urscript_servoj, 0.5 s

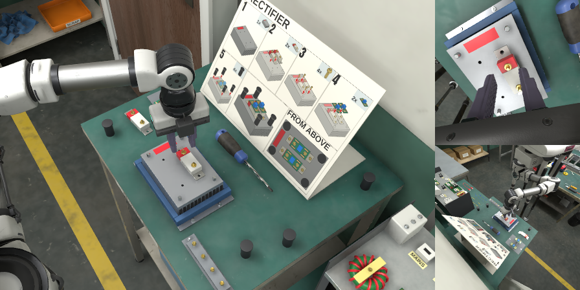R joints -98 107 83 111 72 91 -102, 584 292 116, 0 0 -100, 100 -3 0, 31. Torso joints 597. Base. Camera 429 -288 906, 23 55 -80, 93 -38 0
servoj([-1.7120, 1.8622, 1.4479, 1.9312, 1.2510, 1.5802, -1.7796])
rq_move(183)
set_torso([0.597])
set_base([0.000, 0.000, 0.0000])

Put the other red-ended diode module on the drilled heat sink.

servoj([-1.7577, 1.7714, 1.3980, 1.8240, 1.3255, 1.6889, -0.7746])
rq_move(148)
